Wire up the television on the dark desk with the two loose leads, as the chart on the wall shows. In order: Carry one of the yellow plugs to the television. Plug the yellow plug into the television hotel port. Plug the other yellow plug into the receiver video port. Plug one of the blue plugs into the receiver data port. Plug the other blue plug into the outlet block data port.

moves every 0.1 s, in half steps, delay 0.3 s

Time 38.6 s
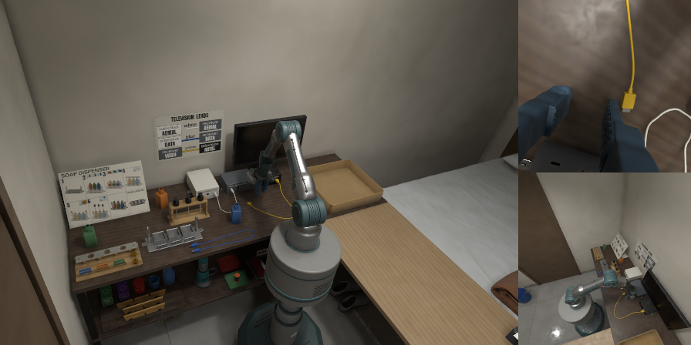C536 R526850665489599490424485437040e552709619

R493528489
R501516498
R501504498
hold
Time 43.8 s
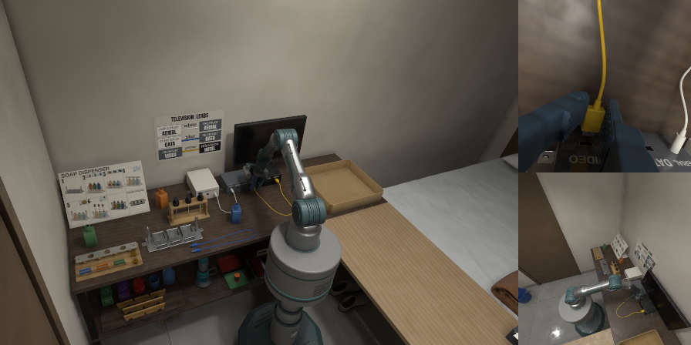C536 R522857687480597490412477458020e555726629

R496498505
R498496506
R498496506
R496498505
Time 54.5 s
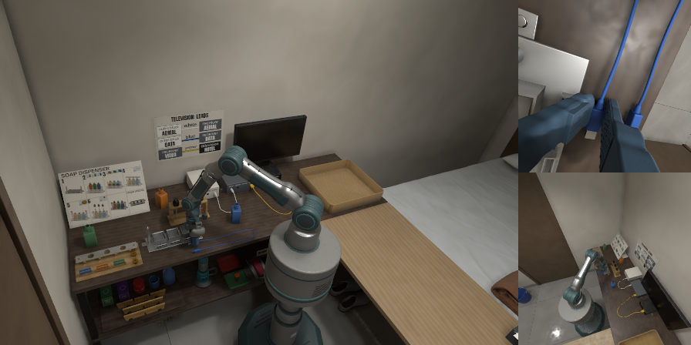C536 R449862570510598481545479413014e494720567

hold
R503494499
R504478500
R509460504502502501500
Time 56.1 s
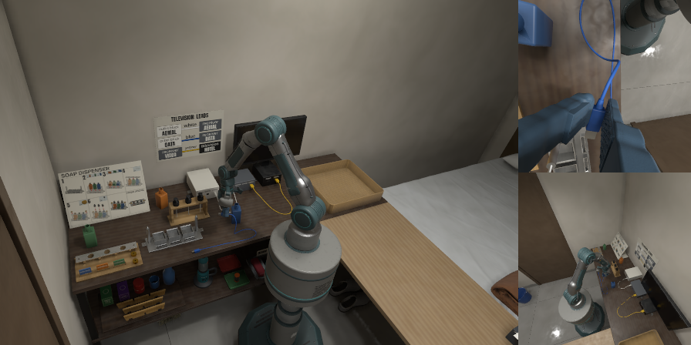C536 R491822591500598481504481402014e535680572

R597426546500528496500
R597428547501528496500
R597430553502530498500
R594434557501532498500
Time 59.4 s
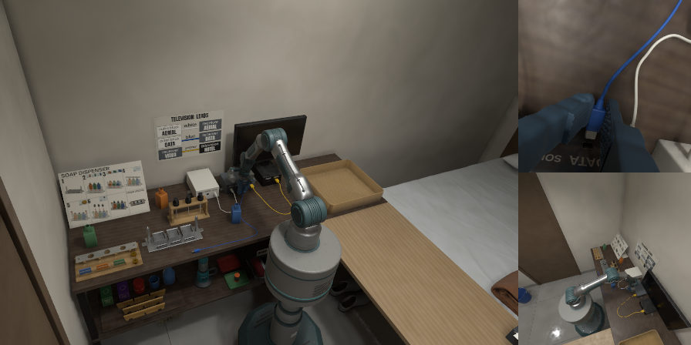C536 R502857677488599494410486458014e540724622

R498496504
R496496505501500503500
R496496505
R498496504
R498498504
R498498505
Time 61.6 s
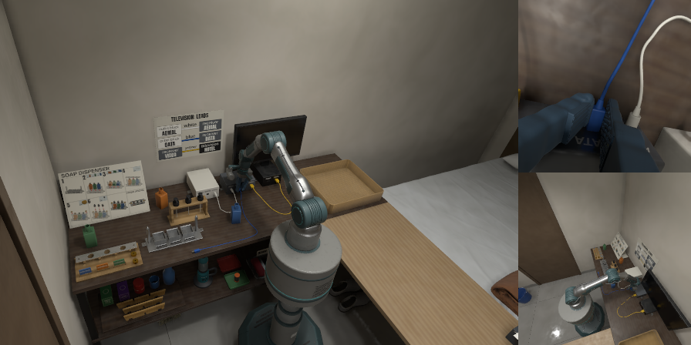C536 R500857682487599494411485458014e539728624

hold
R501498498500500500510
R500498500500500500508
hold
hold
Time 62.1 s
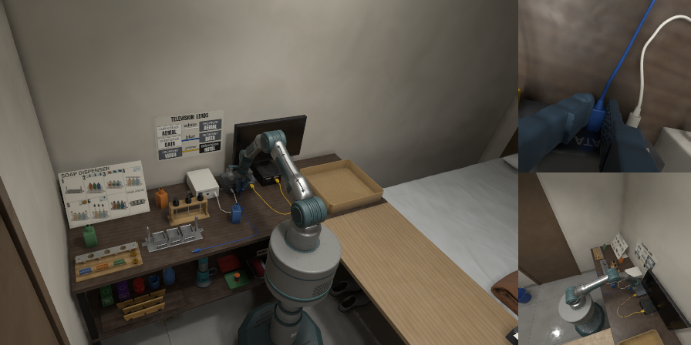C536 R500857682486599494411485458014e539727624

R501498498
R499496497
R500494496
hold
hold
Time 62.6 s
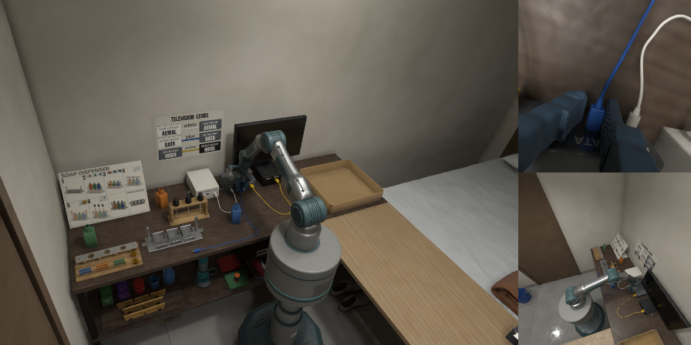C536 R499857682486599494411485458022e539727624

hold
R504480495
R508462492
R509444489
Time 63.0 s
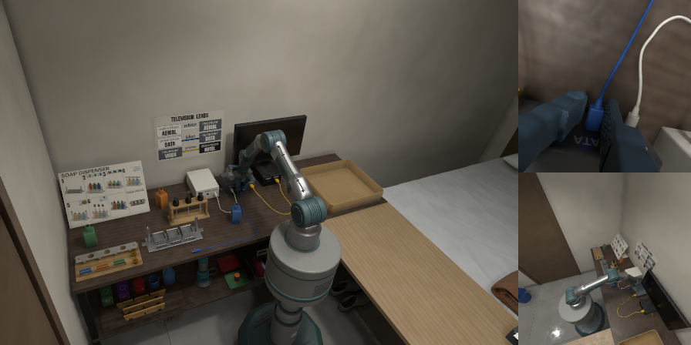C536 R499856682486599494411485458022e539727624

R506430485500500500518
R504410482501498498500
R497400472499492497500
R479426438500478496500
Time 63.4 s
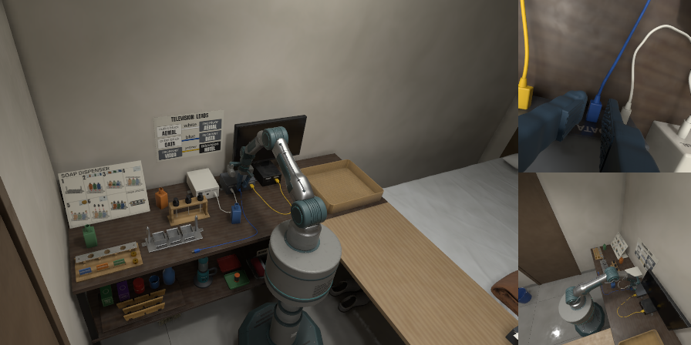C536 R501845680486599495411485458022e542717620

R465464402503464495500
R457484381504456493500
R458488377504454493500
R458490378504456495500
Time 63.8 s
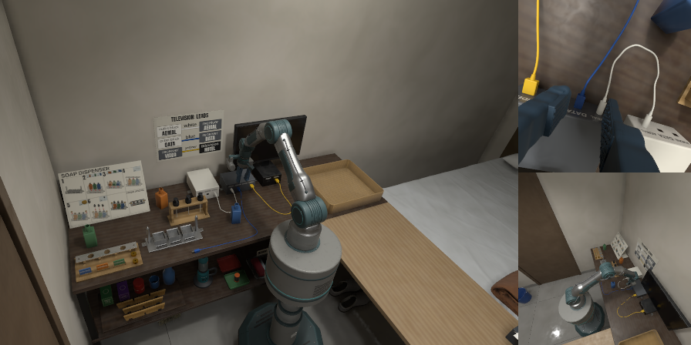C536 R496830664491599494420489441040e540703609

R460490382503456494500
R460488383503456495500
R459488381505456496500
R459488382505456497500
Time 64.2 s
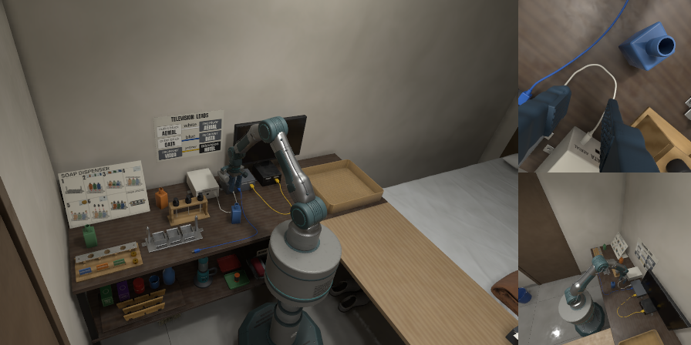C536 R488829641496600496441495419040e533694595

R459490384505456497500
R458490383506456498500
R458490383506456498500
R460488386506456501500
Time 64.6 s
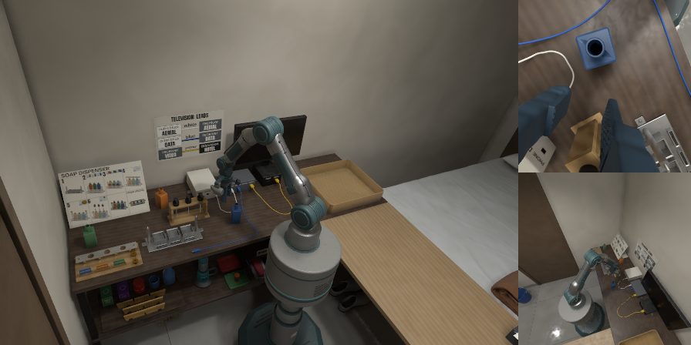C536 R478827615500600501471501404040e527688579

R463490390506458501500
R467490403504464500500
R472492420502472500500
R480494447502480502500
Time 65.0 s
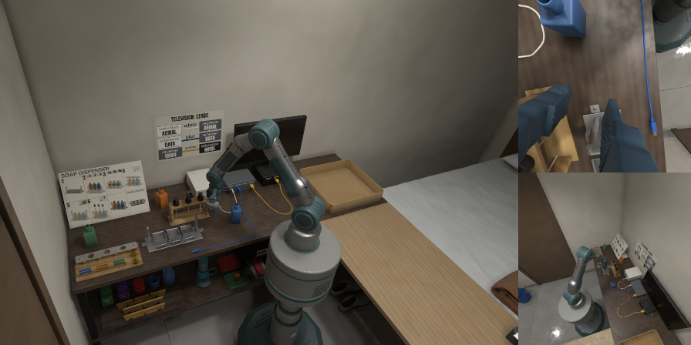C536 R469825590500600507505507400040e522685563

R489494468500488502500
R497496485500494502500
hold
hold
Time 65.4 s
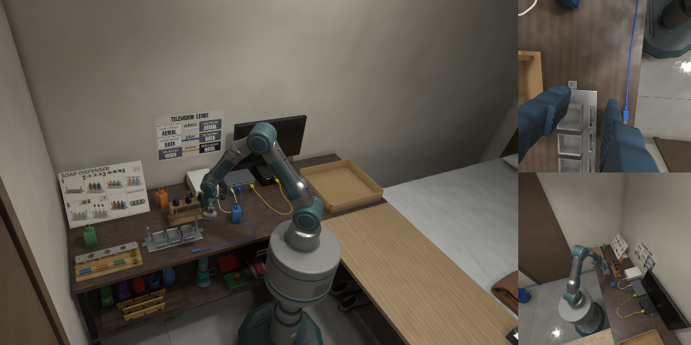C536 R464824577498600509521509403040e521684556

hold
hold
hold
R506496501
hold
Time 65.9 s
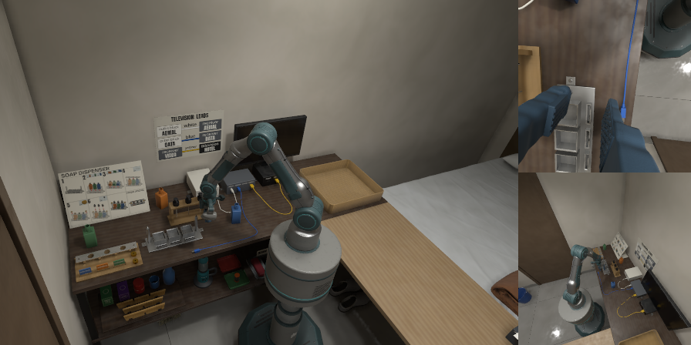C536 R464824576498600509522509403040e521684555

hold
hold
R500508492500496500500
R496522481500492500500
R488542464502488500500
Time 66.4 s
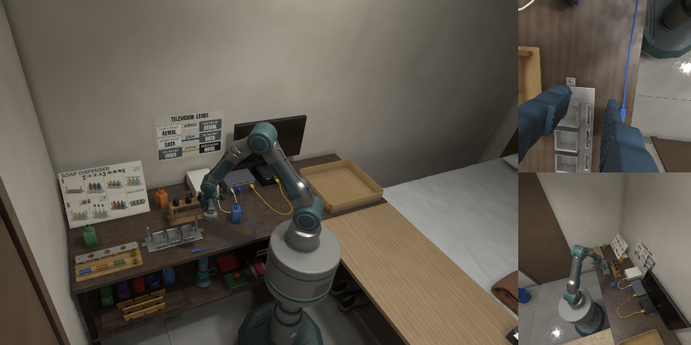C536 R464824576498600509522509403040e521683555

R484562450504482501500
R479580437504478501500
R476588433503474503500
R480582441503476503500
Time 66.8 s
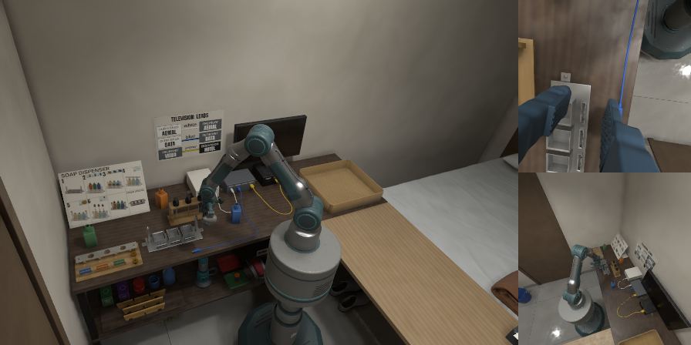C536 R462833569497599510531511405040e514689553

R488570455503484503500
R495554475501492503500
R500540491
R503520499
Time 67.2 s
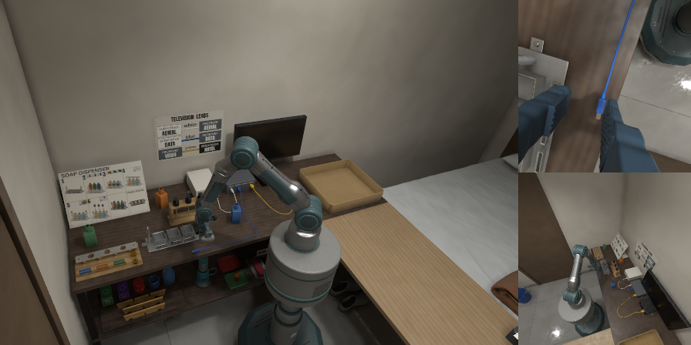C536 R457850558495599512545513412040e501702546

R503504499
hold
hold
R502510501500498500475
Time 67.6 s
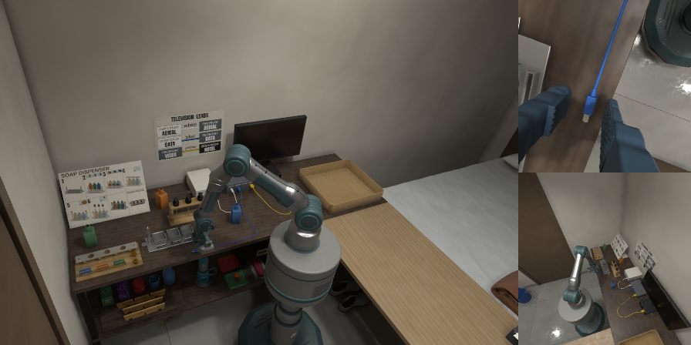C536 R457857556494599512547514413040e497706545

R502524501
R501530503
R502530501
R502522501
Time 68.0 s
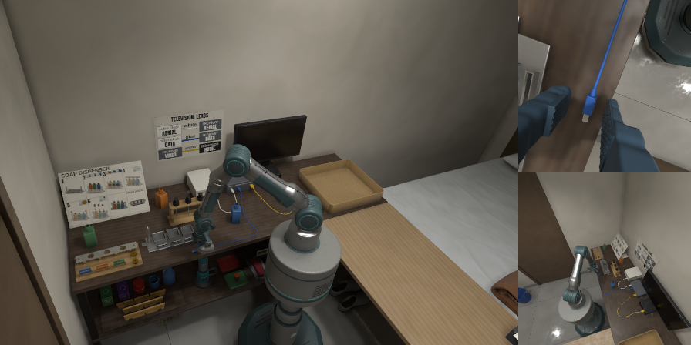C536 R457859556494599512547514413040e496708545

R502512501
R503510499
R502508501
R500508504
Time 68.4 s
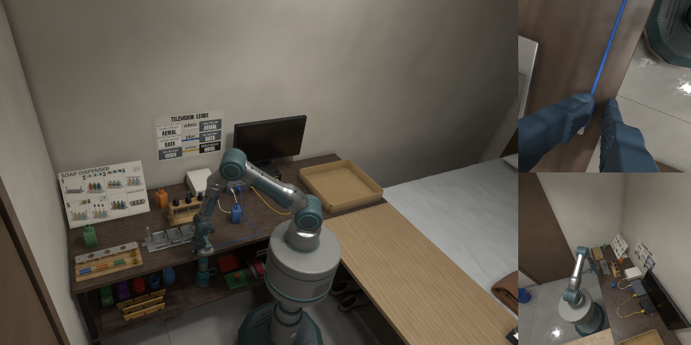C536 R456865556493599512547514413015e494712546

R498506508
R496506511
R495508513
R495510513
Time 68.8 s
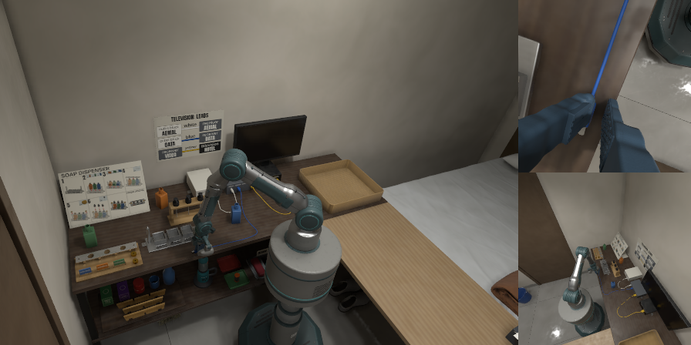C536 R456865557493599513547514413013e494712546

R497512510
R501512507
R503510504
R505506503491500495500
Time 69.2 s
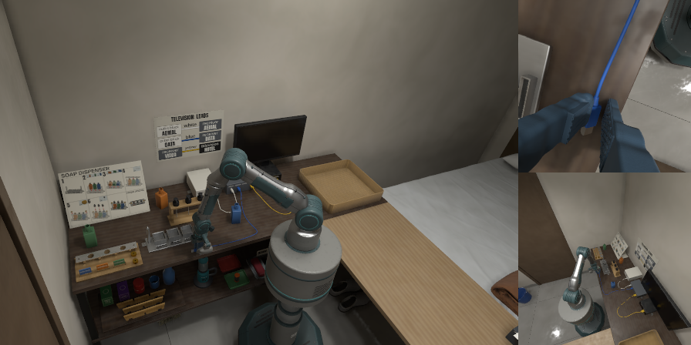C536 R454865560493599513547514413016e493713548

R505506503483500490500
R503506502479500488500
R504504502475500487500
R504504500468500483500
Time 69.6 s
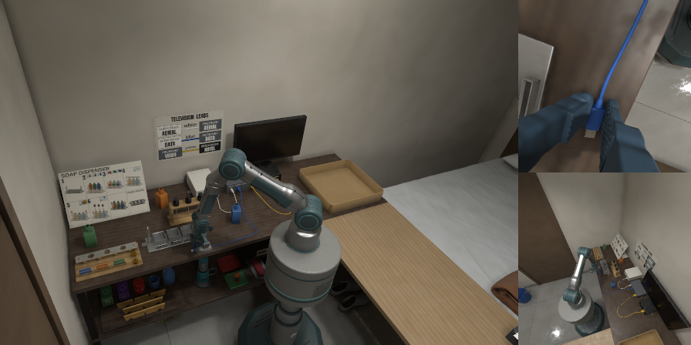C536 R454866561496600508547509412016e493714552

R503504499468500483492
R502504501480500490492
R502504501495500497492
hold
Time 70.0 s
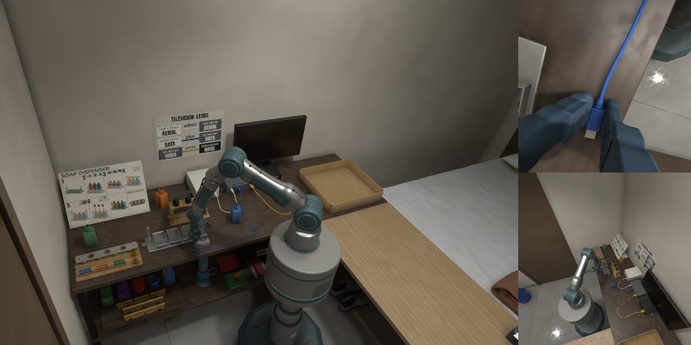C536 R454866561508599487547485413016e492719561

R502502501
R502498501
R502490501
R502478501
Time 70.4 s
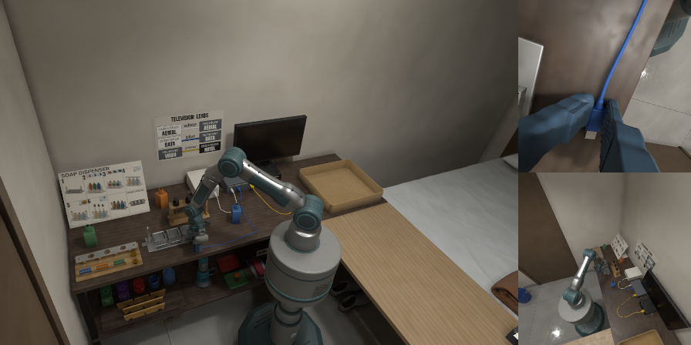C536 R454866561510598481547479414015e492720562

R503470499
R503472499
R503478499
hold
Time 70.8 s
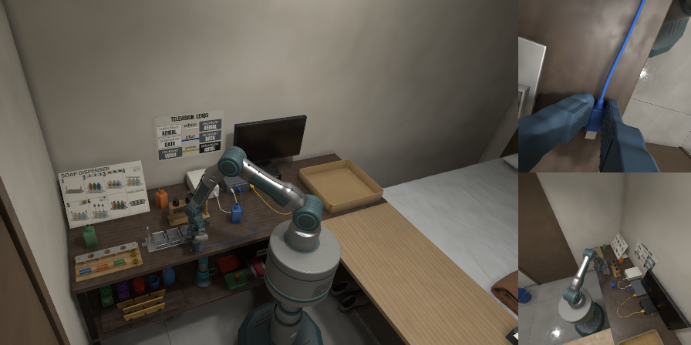C536 R454863561510598482547479414015e493717561

hold
hold
R502478501
R503456504500502500500
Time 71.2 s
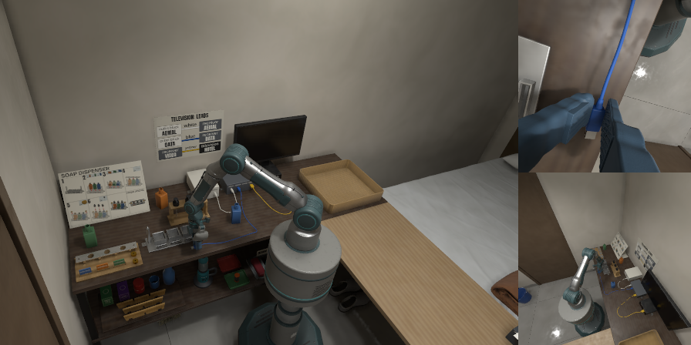C536 R454860561510598482547479414015e494715561

R502434519500512500500
R499418538500520500500
R497408560498530499500
R497404578498540499500
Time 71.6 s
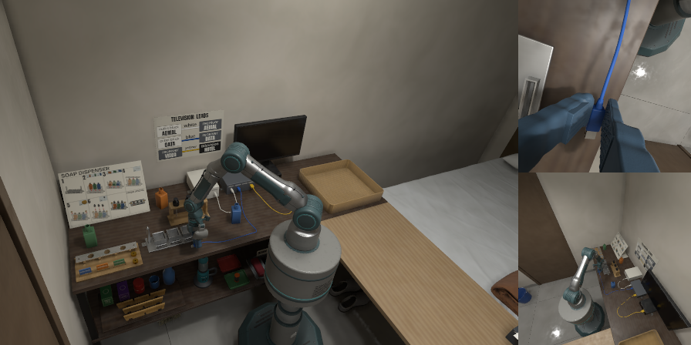C536 R454854561510598482545479413015e498709561

R497406587498546499500
R497410592500550500500
R498422601500554498500
R500436608500558498500
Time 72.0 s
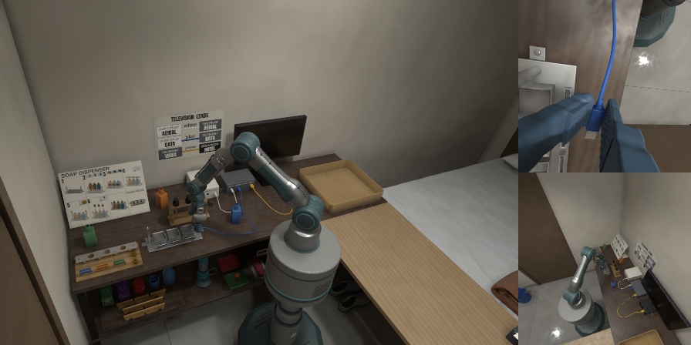C536 R453834576504598479522478405015e509698569

R502456612500560500500
R503470611500560502500
R505484611501560502500
R506494613500562500500
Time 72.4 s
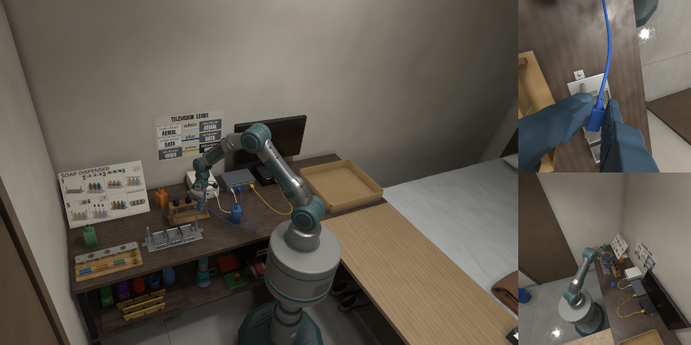C536 R452819599496597478480477405015e518694578

R507500614500562500500
R508506612501560502500
R512530606503554503500
R514560597502546501500
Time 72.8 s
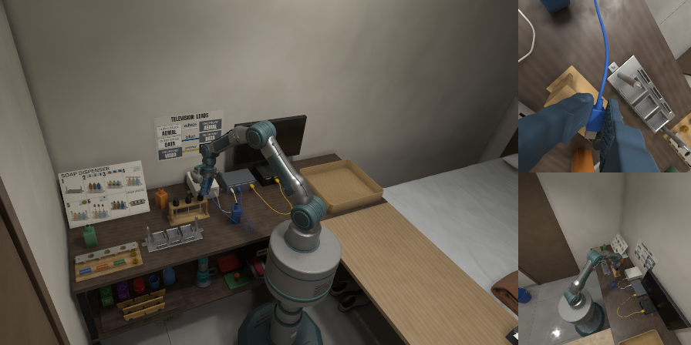C536 R453816624486597481439476424015e522698589

R515588575502532501500
R516604554504518502500
R514598531504510500500
R510582518
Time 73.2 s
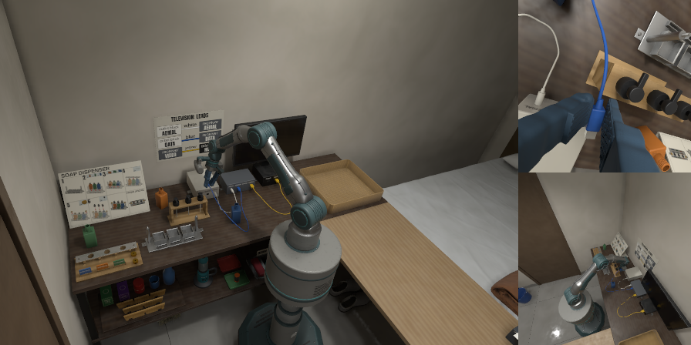C536 R455828648479597487414475455015e522709601

R504570506502502501500
R503566503
R502554501
R500538500
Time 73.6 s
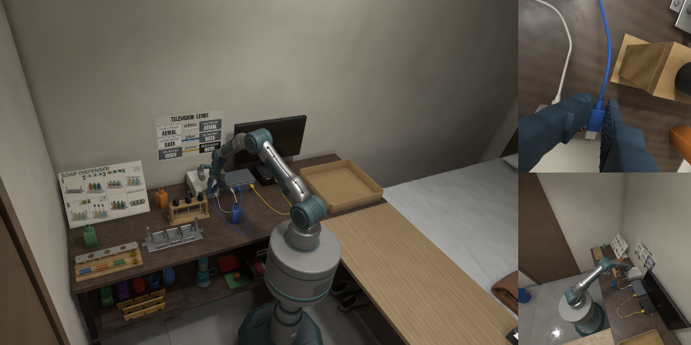C536 R457846654478597489412476458015e519722608

R501518498
hold
R503498497
hold
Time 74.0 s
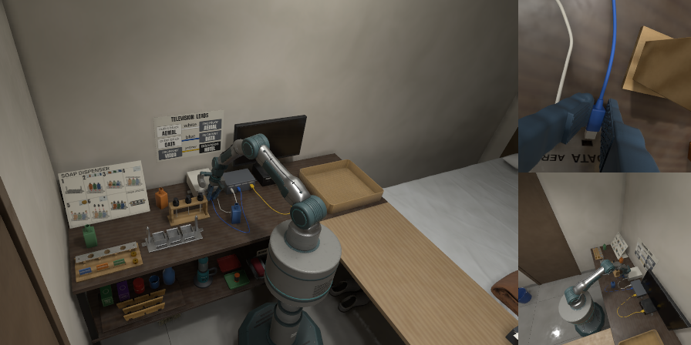C536 R457857654478597490412476459015e517728610

R503498499
hold
R500498500
R498498504
R497496507
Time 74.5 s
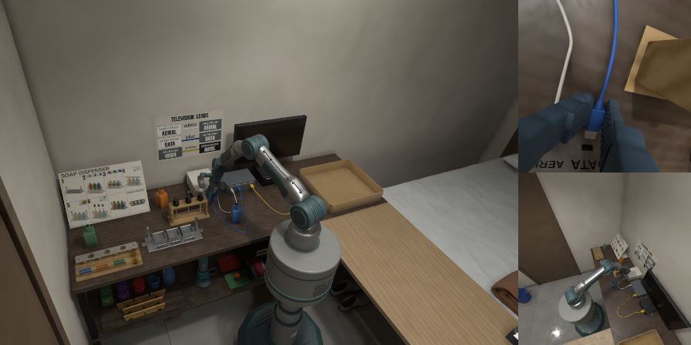C536 R457857654478597490412476459015e517728610

R496496509
R496496509
R497498507
R497496507
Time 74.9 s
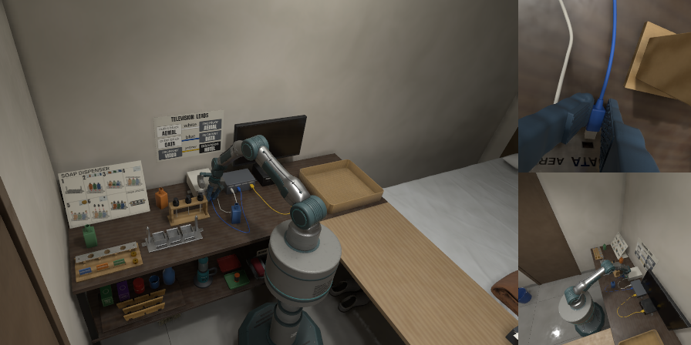C536 R456857656478597490412476459015e517730610

R499496508
R499498508
R499500508
R496500509
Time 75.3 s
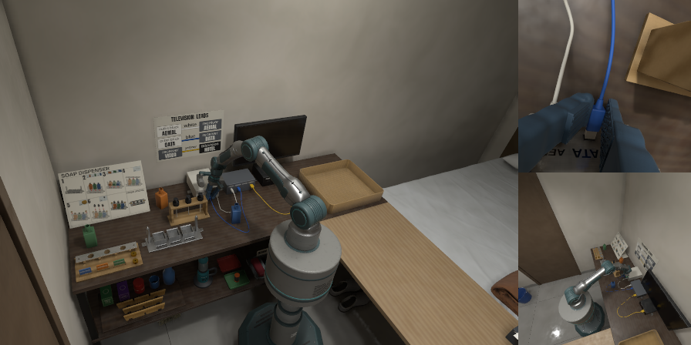C536 R455857658478597490412476459015e517731611

R495500511
R495500511
R494500515502500501500
R494500515
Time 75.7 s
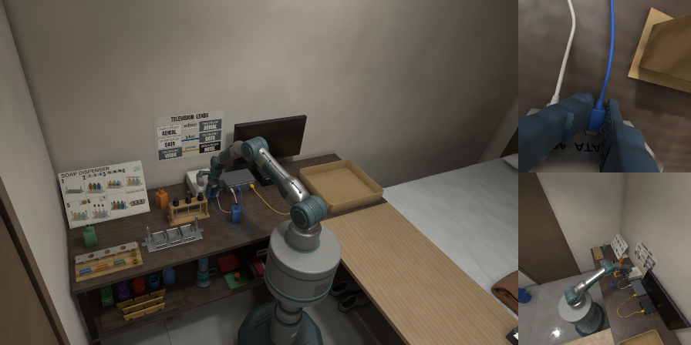C536 R454857659478597490412476459015e517733611

R495500513
R495500511
hold
hold
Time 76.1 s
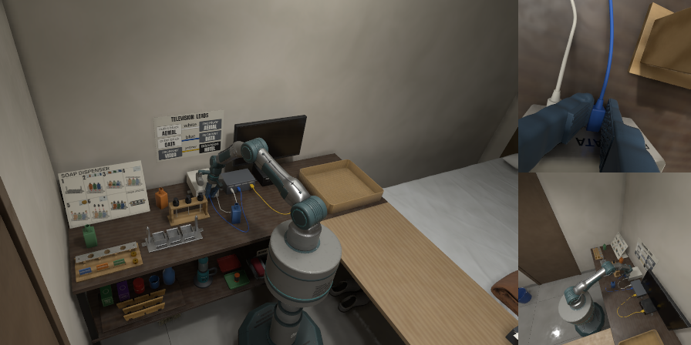C536 R454857660479597490412476459015e517735612

R498500504
R503500497
R504500495
hold
hold
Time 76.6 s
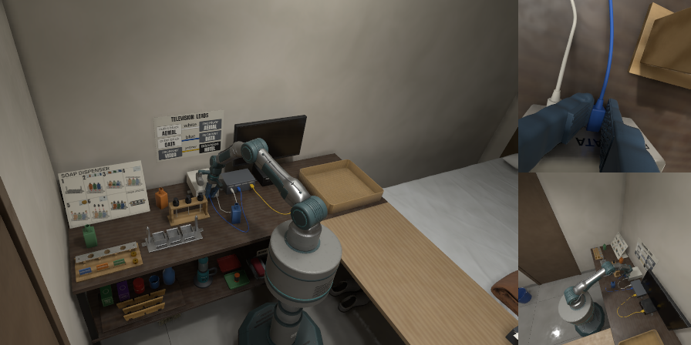C536 R454857660478597490412476459015e517734612

R503500497
R503500499498500499510
R503500499498500499508
R501500498500500500500
hold
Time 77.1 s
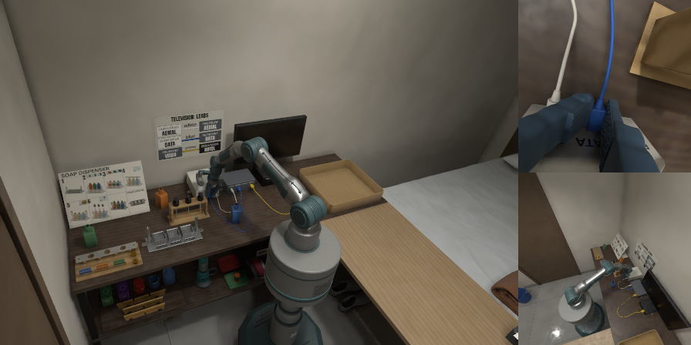C536 R454857660478597490412476458015e517733612

hold
R503494497
R503490497
R506478496
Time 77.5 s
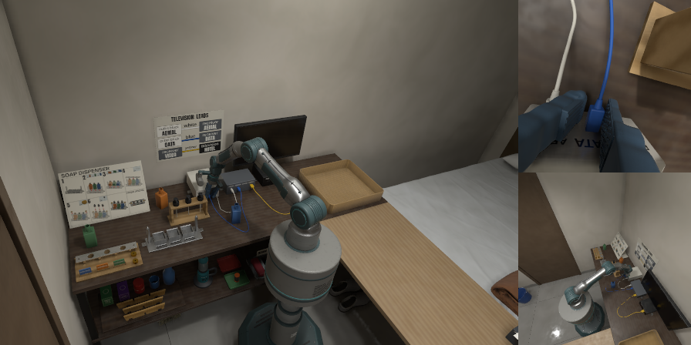C536 R453857660478597490412476458023e517734612

R509464495
R510446496
R509430493500500500540
R512416488501500498540
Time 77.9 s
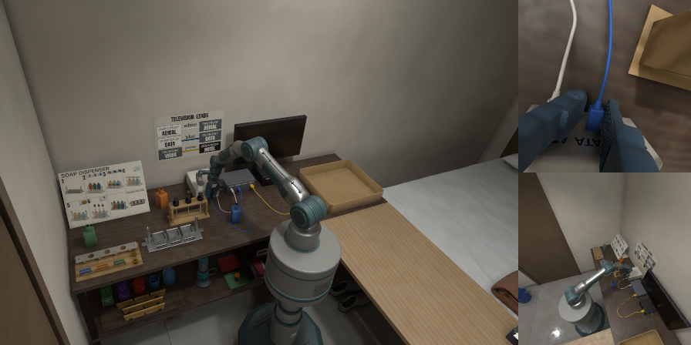C536 R454854659478597490412476458023e518730611

R519408482501500498540
R539406469500500494540
R558410455502500490535
R568412446505498489500
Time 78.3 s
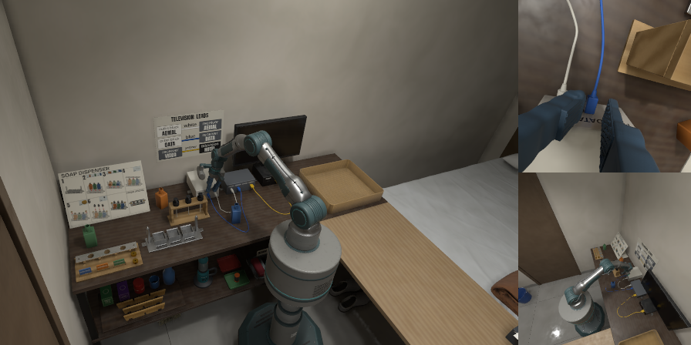C536 R457836657479597491412477458055e522716606

R574414443505498489500
R576416441503500488500
R576418442504500486500
R576416442504500486500
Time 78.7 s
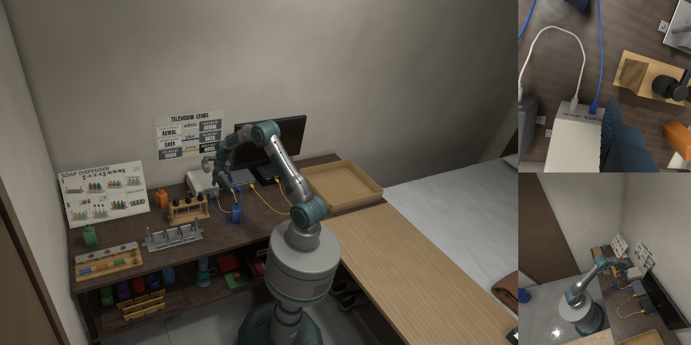C536 R469819648484599494411483458090e531695594

R574418443504500486500
R568426447501500487500
R557436456501500487500
R541454468
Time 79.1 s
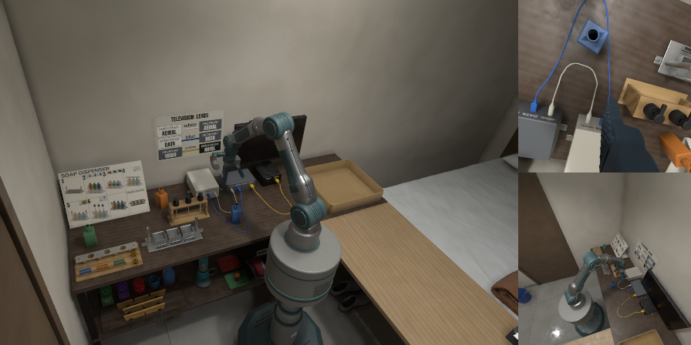C536 R485801635492600498410492458090e544678579

R527472479501500494500
R515486491
hold
R501498498
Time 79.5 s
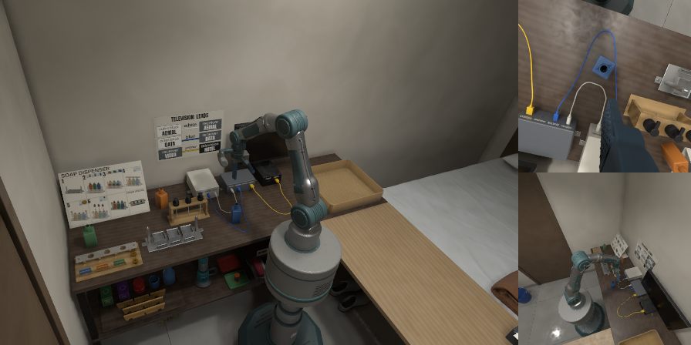C536 R496790627499600500409499458090e551672570

hold
hold
hold
hold
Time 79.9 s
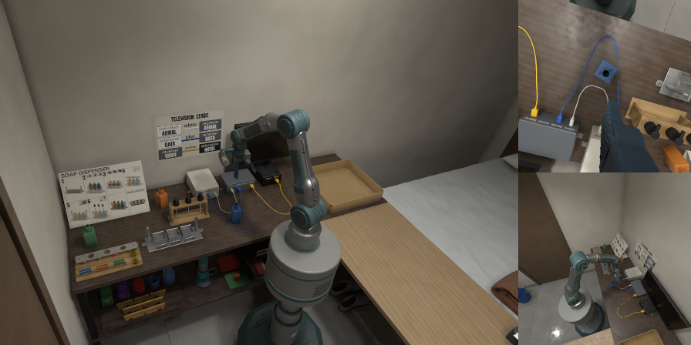C536 R497789627500600500409500458090e551672569

hold
hold
R502498496
hold
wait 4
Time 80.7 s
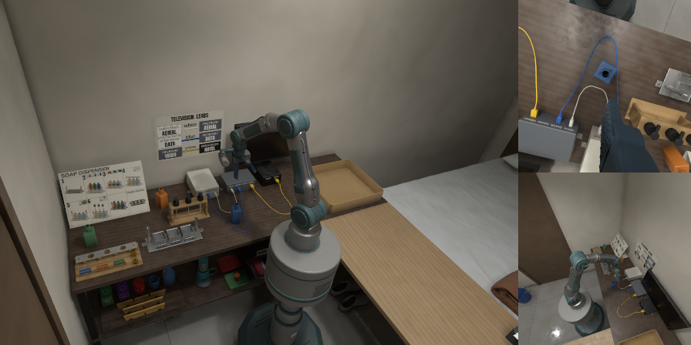C536 R497789626500600500409500458090e551672569

hold
hold
hold
hold
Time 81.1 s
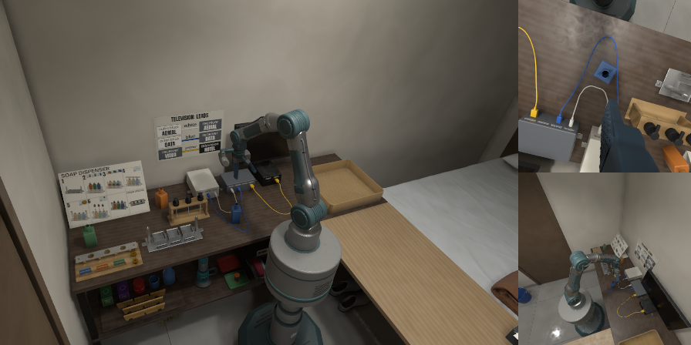C536 R497789626500600500409500458090e551672569

hold
hold
